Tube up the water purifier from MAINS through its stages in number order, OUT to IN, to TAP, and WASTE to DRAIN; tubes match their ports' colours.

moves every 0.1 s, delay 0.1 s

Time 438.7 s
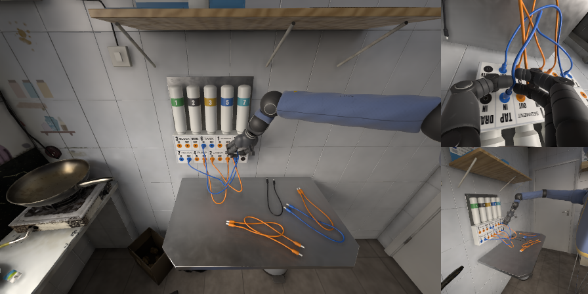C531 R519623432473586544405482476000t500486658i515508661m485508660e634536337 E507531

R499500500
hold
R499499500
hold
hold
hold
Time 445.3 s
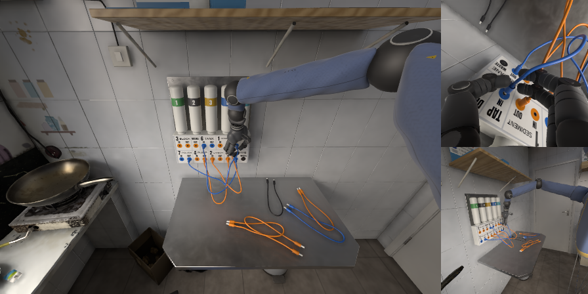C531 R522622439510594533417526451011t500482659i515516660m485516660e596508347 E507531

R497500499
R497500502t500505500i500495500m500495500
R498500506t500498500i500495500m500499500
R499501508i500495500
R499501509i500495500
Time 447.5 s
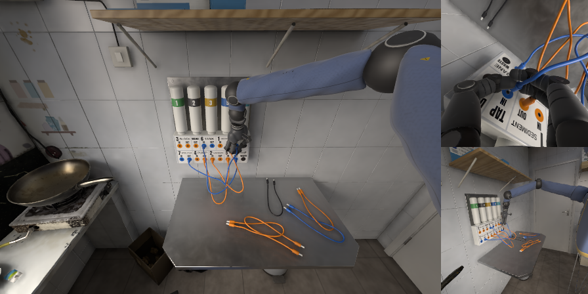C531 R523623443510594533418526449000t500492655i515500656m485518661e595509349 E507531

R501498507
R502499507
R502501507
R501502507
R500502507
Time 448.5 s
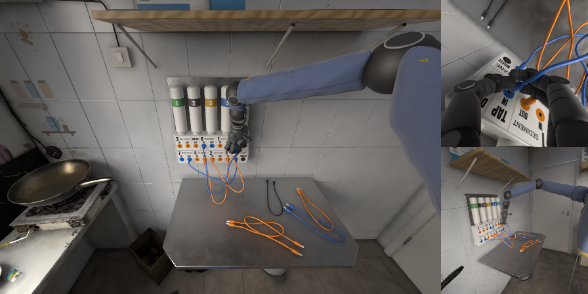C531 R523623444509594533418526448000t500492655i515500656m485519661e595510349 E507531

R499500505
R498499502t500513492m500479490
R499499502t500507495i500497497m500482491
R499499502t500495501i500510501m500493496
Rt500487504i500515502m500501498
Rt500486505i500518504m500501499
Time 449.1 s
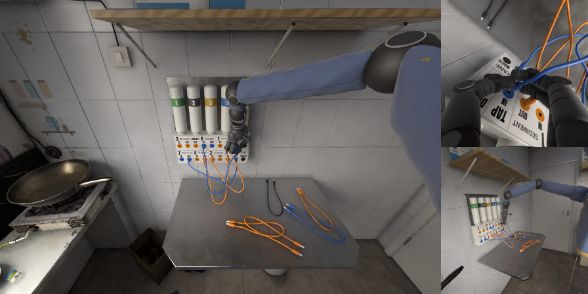C531 R523623443509594533418526449000t500489655i515505657m485519661e595509348 E507531

R498499502t500488503i500517503m500501499
Rt500496501i500509502
Ri500502500m500497499
R497499501t500501500
R496499496i500498500m500496500
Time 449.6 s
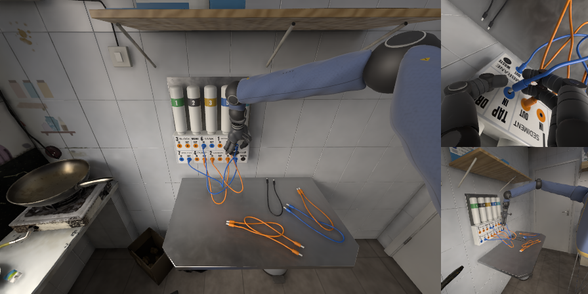C531 R523623443510594533418526450023t500477659i515522660m485523660e594509348 E507531

R495498492t500505500i500496500m500495500
R495499490i500495500m500495500
R495500490t500499499i500499500m500500501
R496500492t500503497i500496498m500497499
Rt500502500i500498500m500499501
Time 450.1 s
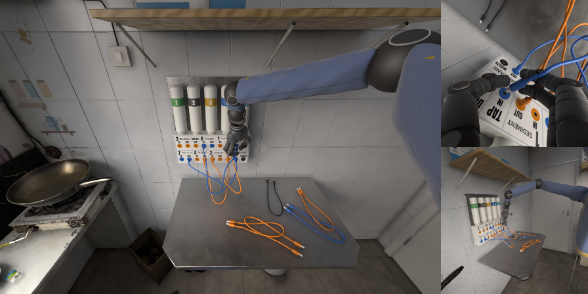C531 R522623439510594533417526451015t500480658i515518660m485518660e596509347 E507531

Rt500503499i500496499m500497499
Rt500507496i500493497m500494497
Rt500501500i500499500m500499500
Rt500502500i500498500m500498500
Rt500496503i500503502m500503502
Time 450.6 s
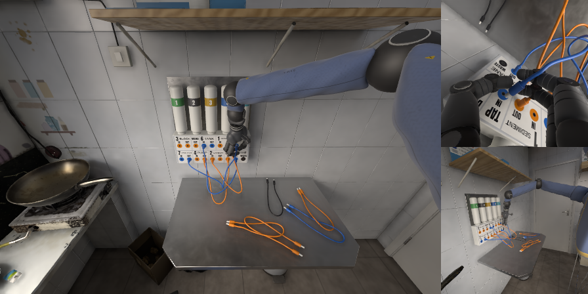C531 R522623438510594533417526451005t500486656i515513659m485513658e595509347 E507531

Rt500497502m500503502
Rm500504502
hold
Ri500501500
Rm500502501
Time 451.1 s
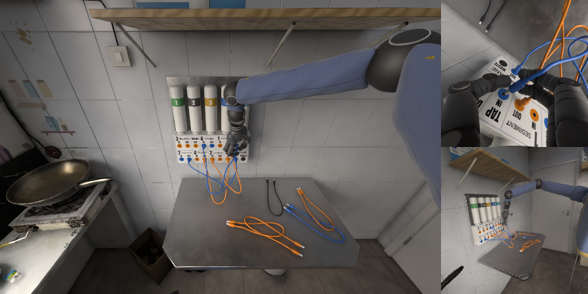C531 R522623438510594533417526451011t500483659i515516660m485516660e595509347 E507531

hold
Rt500502500i500498500m500500501
Rt500505500i500495500m500495500
Rt500505500
Rt500504500i500495500m500494500
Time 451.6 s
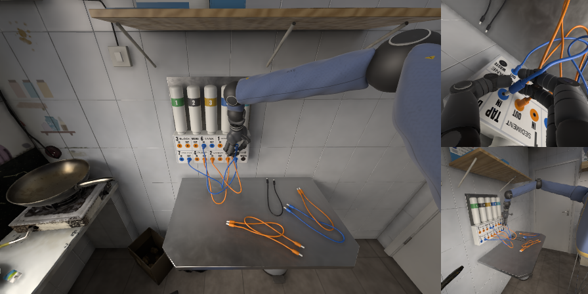C531 R522623438510594533417526451006t500485659i515514660m485514661e595509347 E507531

Rt500504500i500495500m500494500
Rt500504500i500495500m500494500
Rt500504500i500495500m500494499
R499496488t500504500i500495500m500493499
R499492473t500504500i500495500e510492493
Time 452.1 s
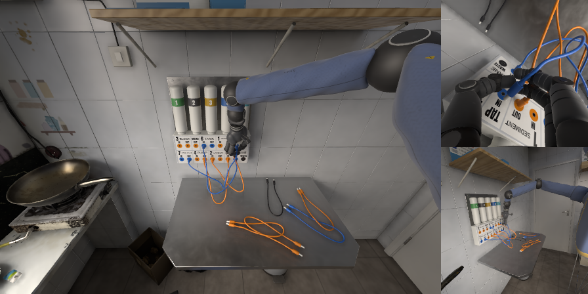C531 R522623438510594533417526451000t500491659i515507661m485508661e596509347 E507531

R498490461500502500500t500501499i500498499m500498499e513488490
R496489455499505500500t500507495i500493496m500494496e509489492
R491493454498509501500t500514490i500488492m500489492e495482493
R486496455496514501500t500519486i500483489m500484489e484478494
R482499456495517501500m500484490e474475495
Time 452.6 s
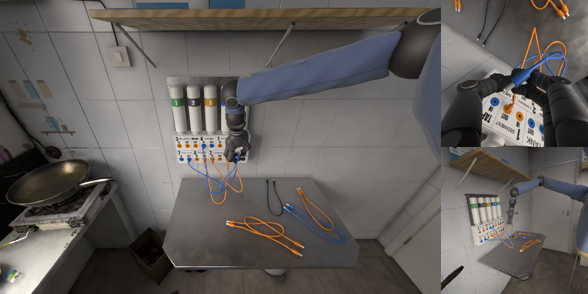C531 R519619417512594531412525459000t500495657i515503660m485504659e599501343 E507531

R480502457495520502500t500517487e473481498
R479502458495521502500m500486491e476487500
R479504458495521503500t500496502i500504501m500504501e475487499
R479504458496521503500i500505501m500505502e479491501
R478505457496522503500t500496501e487502505
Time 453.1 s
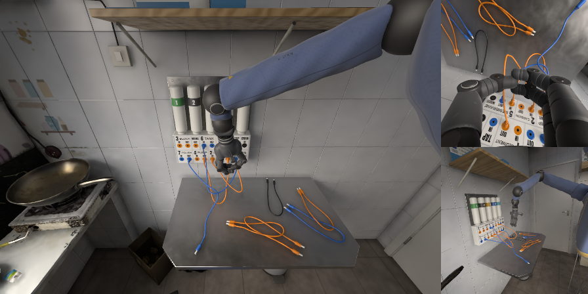C531 R509621392517597518402518495000t500493658i515505660m485505660e585489340 E507531

R479509459496521504500t500501499i500500499m500500499e493512509
R479514460496521504500e498523513
R483521466497521504500t500506496i500495497m500495497e503533517
R486530469497521504500e504536518
R489536475498521505500t500502499i500498499m500498499
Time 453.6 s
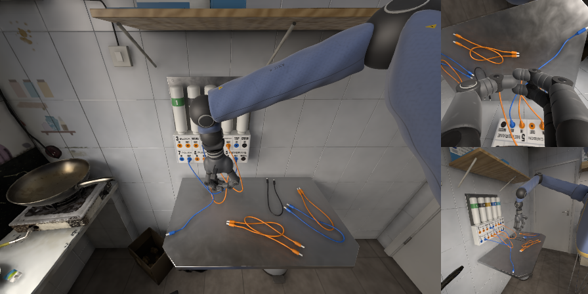C531 R500629374515599507405512529000t500494657i515506659m485506659e583496345 E507531

R491540479498521505500t500499501i500501501m500501501
R493542482499521505500
R493542483499520505500e508540513
R494541484500520505500e508539511
R494542483500521505500e510541510
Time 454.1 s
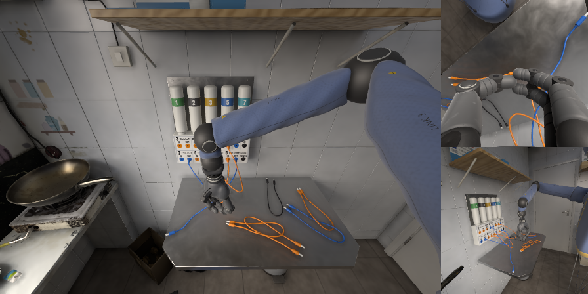C531 R496654362507600500425506566000t500493658i515506660m485506660e586521354 E507531

R494543483501520505500i500499499m500499499
R495542484501518504500
R494542484501515504500i500499500
R494542485501511503500t500501500i500499500m500499500e501538506
R496543488e497534505
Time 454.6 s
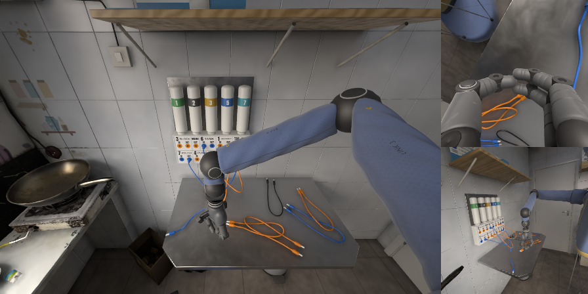C531 R493675355501600500447501585000t500493658i515506660m485506660e589539358 E507531

R496543491500502501500e495535504
R497537494e497532503
R498527497e499524502
R500516499501500500500e500515501
R500507499e501507500
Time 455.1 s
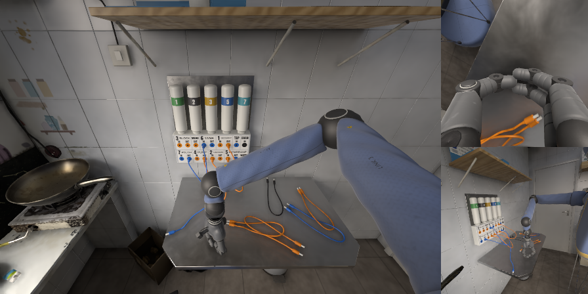C531 R492694352500600499450501586000t500493658i515506660m485506660e586554360 E507531

hold
hold
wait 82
Rt500499500i500500499m500500499
Rt500493502i500507502m500507502
Rt500479504i500518503m500518503
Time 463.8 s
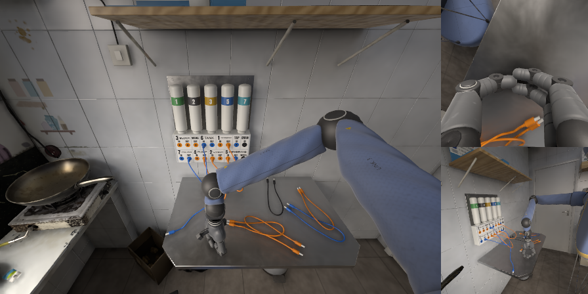C531 R492694352500600500450500586000t500493658i515506660m485506660e586555361 E507531

Rt500472504i500524504m500524504
R499499499t500476502i500524502m500524502
Rt500480501i500522501m500522501
R499501499t500486501i500517500m500517500
Rt500490501i500512500m500512500
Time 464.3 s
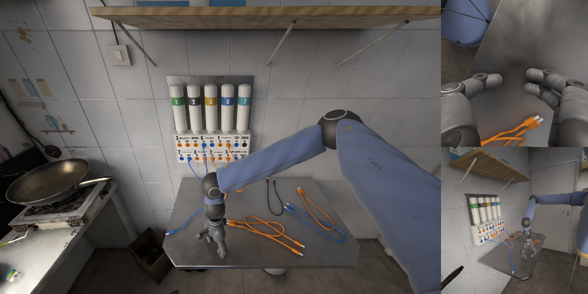C531 R492693352500600500450500586048t500463661i515534663m485534663e586554361 E507531

R499500499t500495501i500508501m500508501
R499496499t500499500i500504501m500504501
R499489499t500501500i500500501m500500501
R499480499t500504501i500494501m500494501
R500474499t500505501i500492500m500492500
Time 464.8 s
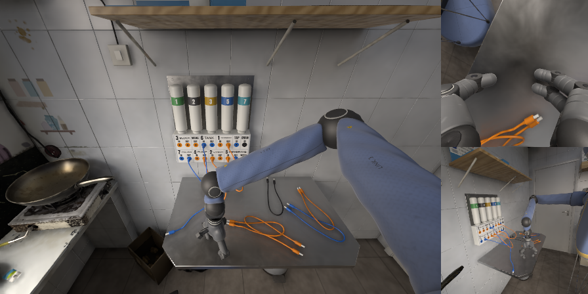C531 R492690352500600500450500586066t500456662i515545664m485545664e587551360 E507531

R499470499t500505500e505478497
R499466499t500505498i500492496m500492496e504474496
R499462500499499499500t500512496i500486496m500486496e505472495
R498460500499496499500e505473495
R495456500500484499500t500508498i500489499m500489499e501467494
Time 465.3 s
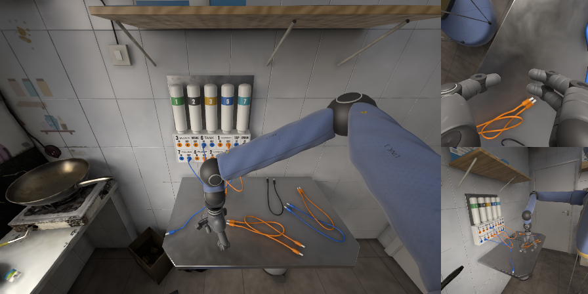C531 R492675352500600500449500586045t500465660i515532661m485532661e588540359 E507531

R491456501500473499500i500495500m500495500e495463494
R485462502500466499500t500504500i500496500m500496500e488464494
R479470504501463499500t500503499i500499499m500499499
R475478505501463499500t500509496i500495497m500495497
R473481506501463499500t500501500i500499500m500499500e476481499
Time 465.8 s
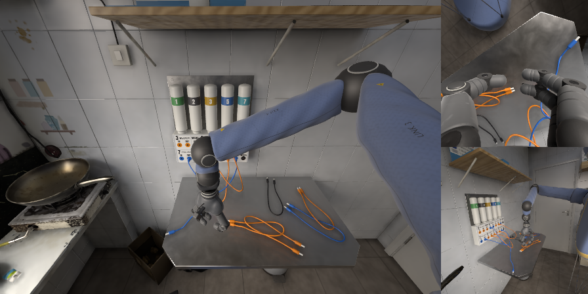C531 R486654353501600501415500552025t500474658i515522660m485522660e583522356 E507531

R472484505501463500500t500504499i500495499m500495499e475481498
R471485505501463500500t500499503i500501502m500501502e476484498
R470486506501463500500t500503500i500498500m500498500e476486498
R470486506501463500500t500499501i500502501m500502501e476486497
R470487506501463500500e476485496
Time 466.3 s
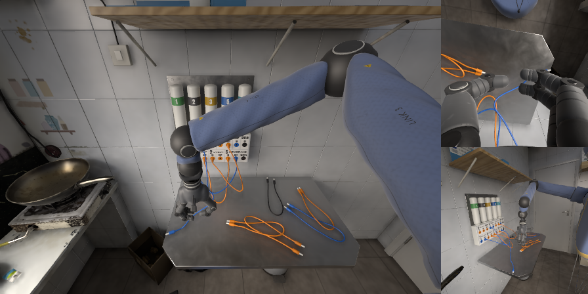C531 R470645357499600503402500479017t500479658i515519659m485519659e567510354 E507531

R470488506501463501500e478487496
R469487506501463501500e479488496
R469489506501463501500e478489496
R468492506500463501500e476491496
R468495507500463501500e476493496
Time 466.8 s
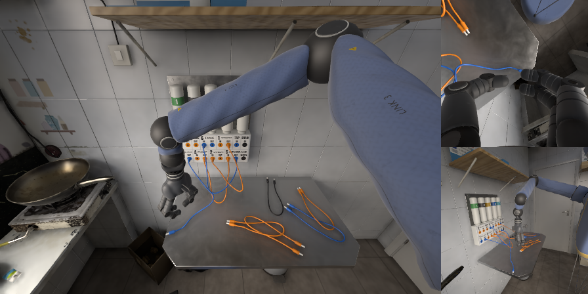C531 R456640360496600504433500426019t500478658i515520660m485520660e556504352 E507531

R470503506501463502500e475497497
R472511506501463502500
R479521504500463501500
R485529503500463501500
R492539502500467502500e483518506
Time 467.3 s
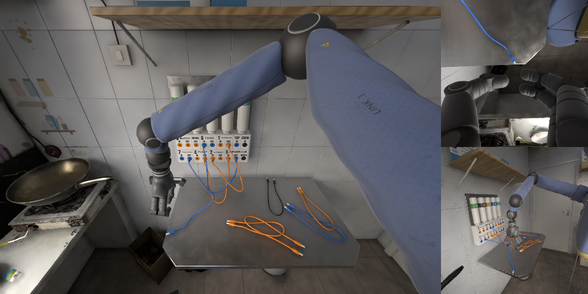C531 R441644364493600500496499400019t500478658i515520660m485520660e542503351 E507531

R497545500500473502500e486522507
R500541499500484501500
R501530499500494501500
R500515498
hold
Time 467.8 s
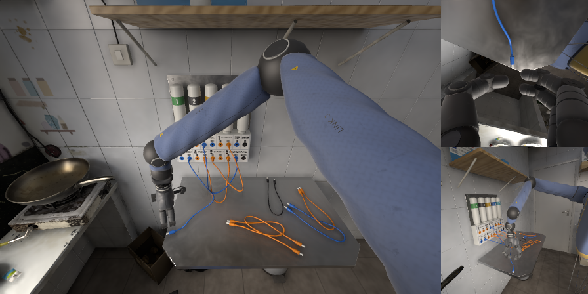C531 R439664364492600496536499407019t500478658i515520660m485520660e535513354 E507531

hold
hold
hold
hold
R500499500
R501499500
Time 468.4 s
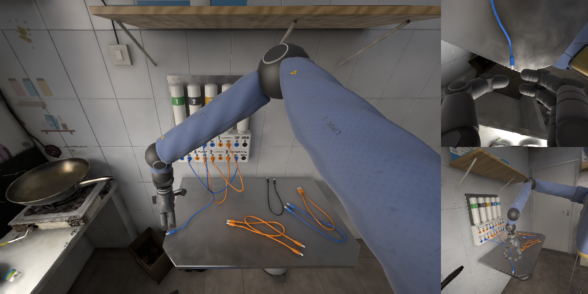C531 R439666364492600496536499407019t500478658i515520660m485520660e535514354 E507531

hold
hold
hold
R503512503501498500500e506520510
R508525507501496500500e509533514
R511534509500495500500e510537513
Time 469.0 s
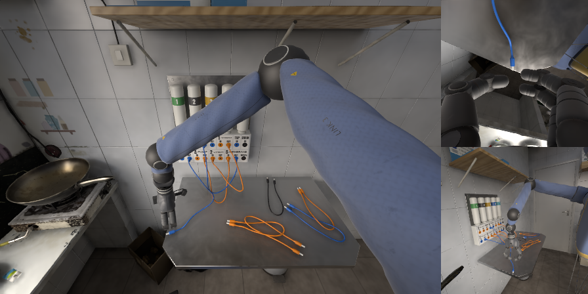C531 R440668365492600497537500407019t500478658i515520660m485520660e536518356 E507531

R512537509500494500500e512543512
R510535509501494500500e510539510
R509534506501495500500e503530506
R505527503e500524504
R501521500e502526504
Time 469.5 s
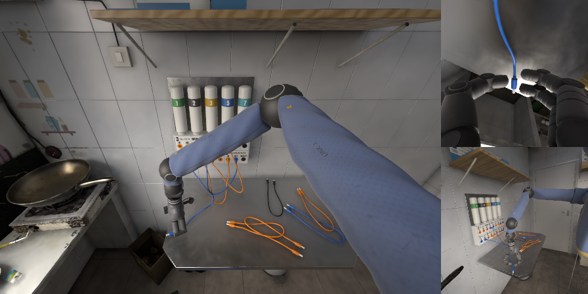C531 R446689370492600496546500411019t500478658i515520660m485520660e540538361 E507531

R499514500e506525504
R500511499e505522503
R500505499e504513502
Ri500501502
Rt500500501
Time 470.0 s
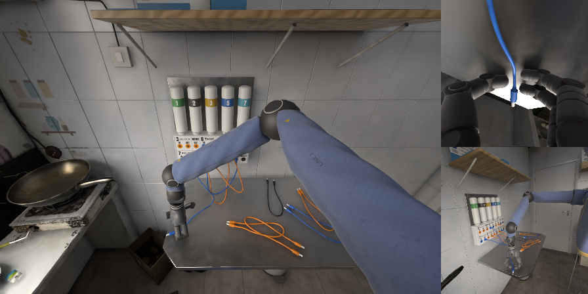C531 R446696370492600496546500411019t500478658i515520658m485520660e542548363 E507531

hold
Ri500502503
R500501499
Rt500504501i500498503m500496500
R500501499i500497502
Rt500504500i500496501m500495500
Rt500504500i500496501m500495500
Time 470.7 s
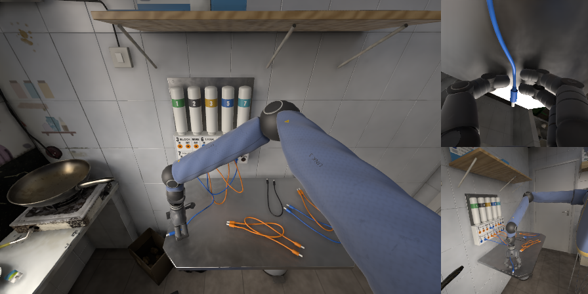C531 R446696370493600496546500411014t500481659i515518659m485518660e542548363 E507531

Ri500496501m500495500
Rt500503500m500495500
Rt500503500i500497501m500495500
Rt500503500i500497501m500495500
Rt500504500i500497501m500500501
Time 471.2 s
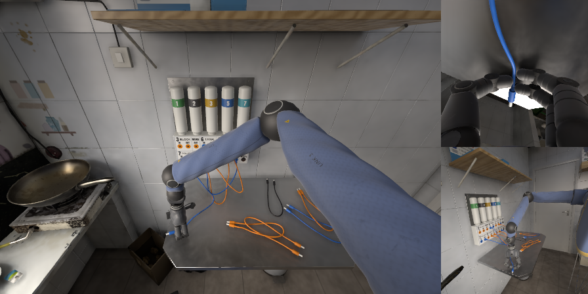C531 R446697370493600496546500411003t500486658i515512659m485511660e542548363 E507531

Ri500497501m500501500
R500501499t500501500i500496501
Rt500499500
Ri500496501
Ri500496501
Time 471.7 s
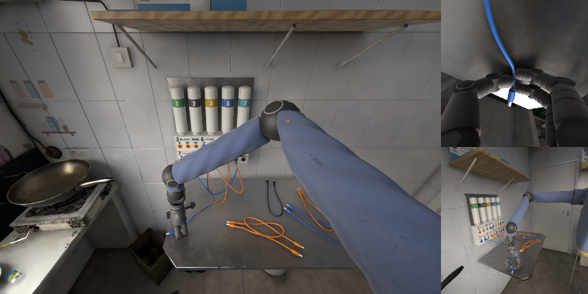C531 R446696370493600496546500411000t500487659i515509659m485511661e542548363 E507531

Ri500496501
Ri500496501
Rt500502499i500500501m500498499
Rt500504498i500499499m500497498
R499501500
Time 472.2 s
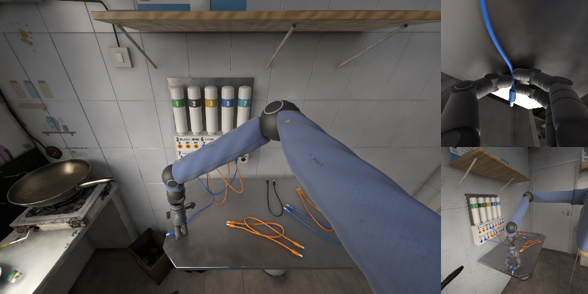C531 R446696370493600496546500411000t500486659i515506660m485511660e542548363 E507531

R499497499
R500491499
R500483499
R499477499m500498499
R499475499t500502499i500498500
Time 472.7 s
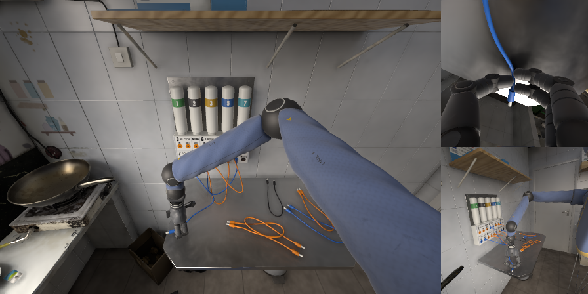C531 R447693370492600496546500411000t500487658i515507660m485510660e543546362 E507531

R500477499
R500485499
hold
hold
hold
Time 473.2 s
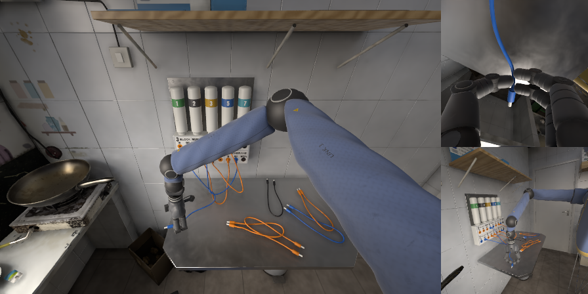C531 R446684370492600496546500411000t500487659i515507660m485510660e545540362 E507531

hold
R499483499e502488498
R499464499e503474495
R500447499500503500500
R500439498499506499500
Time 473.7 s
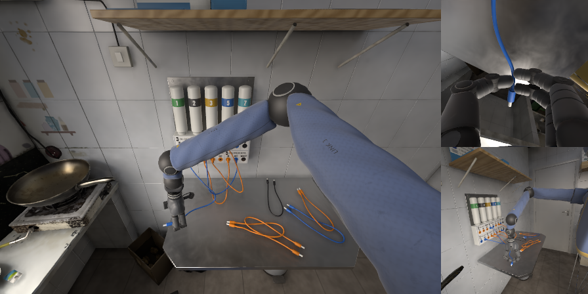C531 R446677370492600496546500411000t500487659i515507660m485510660e546533360 E507531

R500435500498513499500
R499433499497520499500t500503498i500498498e515470492
R500433500496525499500i500497498m500498499e516470491
R502433501495528500500e518474491
R509435505495529500500e526479492
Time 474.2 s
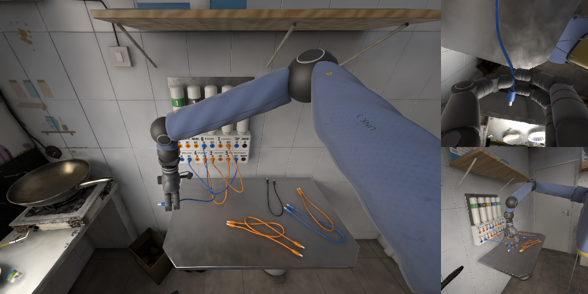C531 R446643370492600495520497402000t500487659i515507660m485510660e554515356 E507531

R518439511495529501500e533482492
R531451519496528501500
R542462526496529502500t500504498m500498499
R550478530497529503500m500497499
R554489532497528503500
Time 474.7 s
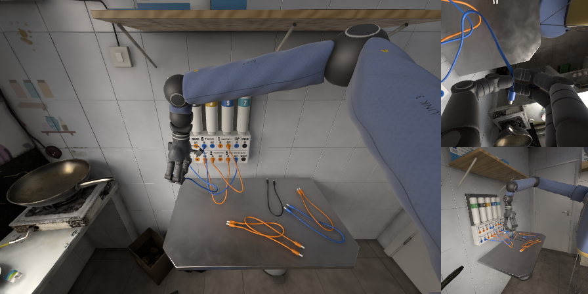C531 R459614378486599493468489406000t500487659i515507660m485510659e575506352 E507531

R556496533497528503500e556514492
R554498533497528503500e553515490
R554498532498528503500e552517488
R554499532498528504500e551518486
R555498533499529504500e549517484
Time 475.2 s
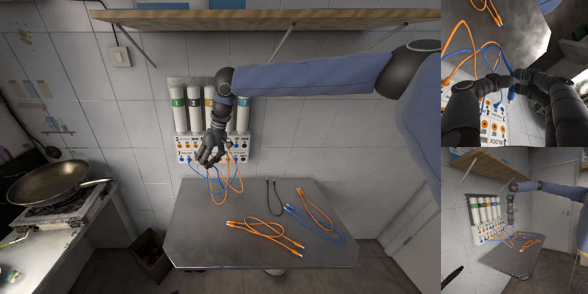C531 R489612396477597498426481436000t500487659i515507660m485509659e604514346 E507531

R555499534500528504500e545518484
R553502534500525504500e539518485
R547506536499521503500e529517489
R533513539499514502500e510518500
R518520540500508500500e496517508
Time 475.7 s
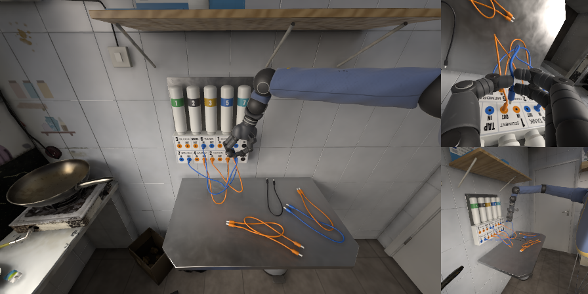C531 R517613416470595508406473477000t500487659i515508661m485509659e626522338 E507531

R503521533500503499500i500496498e485514513
R493516524e483511513
R491510516e486508510
R494505509e491504506
R497502504501500500500i500497498
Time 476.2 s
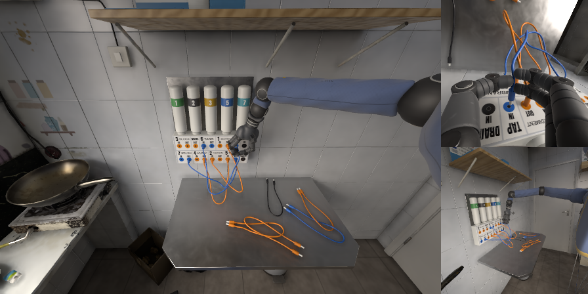C531 R521623431470595509405472485000t500487659i515508660m485509659e621528343 E507531

Rt500503499i500498499m500499500
hold
hold
hold
hold
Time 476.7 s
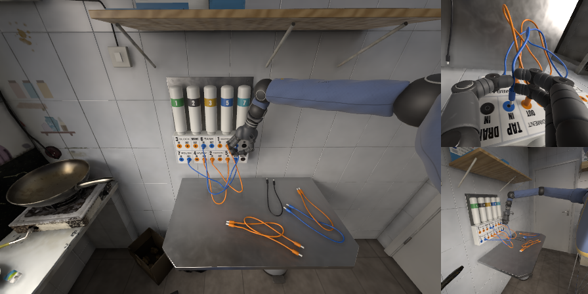C531 R521623433470595510405472484000t500487660i515508661m485509660e620529344 E507531

hold
R498498498
hold
hold
hold
R499498501500503500500
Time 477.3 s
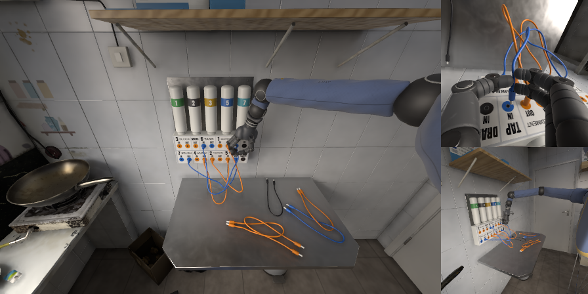C531 R520623433470595510405472484000t500487660i515508661m485509660e620528344 E507531

R498498502499506500500
R498498503499507500500
R498498502499506500500
R499498501t500503498
hold
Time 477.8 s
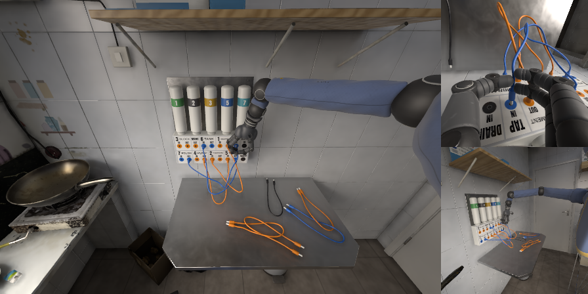C531 R520623434471595511404472494000t500487660i515508661m485509660e619529344 E507531

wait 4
R499498500
R499499501
R498500501
R498501501
R498500501
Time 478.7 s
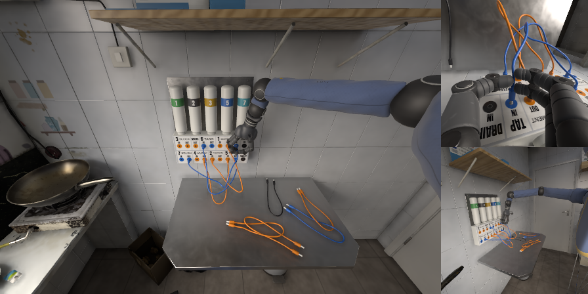C531 R520623435471595511404472494000t500487660i515508661m485509660e619529345 E507531

R498500502
R498500502
R499499502
R499497502500501500500i500497499
R499496503i500496498
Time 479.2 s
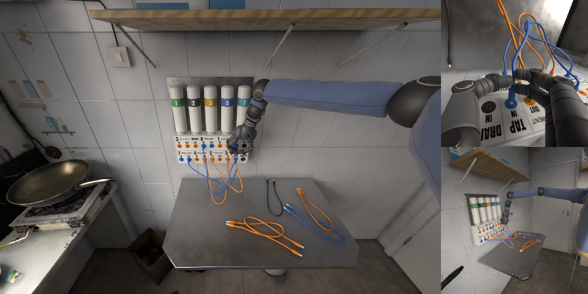C531 R520624436471595511404472494000t500487660i515508661m485509660e618530345 E507531

R499495503t500504497m500498499
hold
Rt500505497m500497499
hold
hold
R500500503i500496498
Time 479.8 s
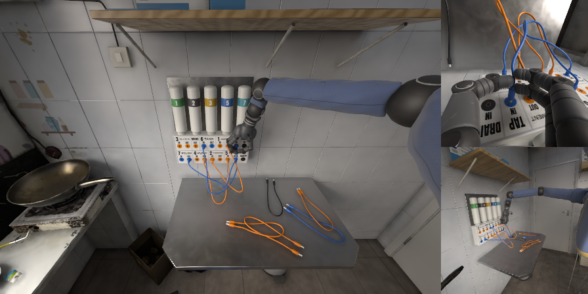C531 R520623437471595511404472495000t500487659i515508661m485509660e617530346 E507531

R500500504
R500498504
R499495505
R499497506
R500500507
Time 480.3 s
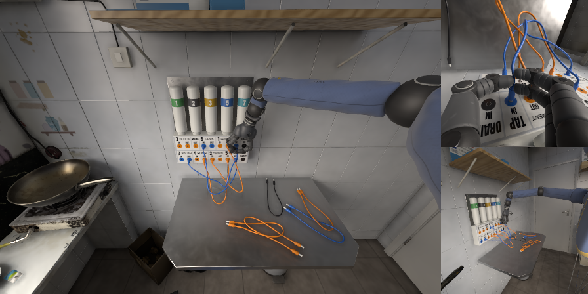C531 R520623438471595511404472495000t500487659i515508661m485509660e616530346 E507531

R501500508t500504498
R501498508
hold
hold
R500498508
hold
